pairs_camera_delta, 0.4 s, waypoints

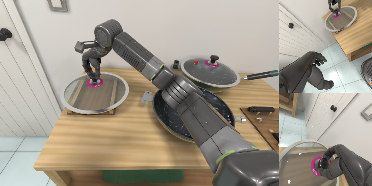R -203 -83 607, -7 77 64, -79 -43 44, 35, tips 16 21 125, 22 72 126, 5 72 125, -10 41 63, -22 41 57. L -404 111 230, -2 91 42, 18 41 -89, 67, tips 15 -6 124, 21 -88 126, 4 -87 125, -12 -88 122, -27 -87 110. Base. Head -30 33. Camera 460, 7 -77 -64

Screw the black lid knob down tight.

R: position x=+0 y=+0 z=+0 rotation rx=+0.0 ry=+0.3 rz=+0.2 grip=-4 thumb thumb_x=+8 thumb_y=+0 thumb_z=+0 index index_x=-6 index_y=+4 index_z=+0 middle middle_x=-8 middle_y=-1 middle_z=+0 ring ring_x=+0 ring_y=+0 ring_z=-1 little little_x=+0 little_y=+0 little_z=+0 | L: position x=+0 y=+0 z=+0 rotation rx=+0.0 ry=+0.0 rz=-0.4 grip=-1 thumb thumb_x=+0 thumb_y=-1 thumb_z=+0 index index_x=+0 index_y=-1 index_z=+0 middle middle_x=+0 middle_y=+0 middle_z=+0 little little_x=-1 little_y=-4 little_z=-1 | base forward=+0 left=-1 turn_left=+0.0
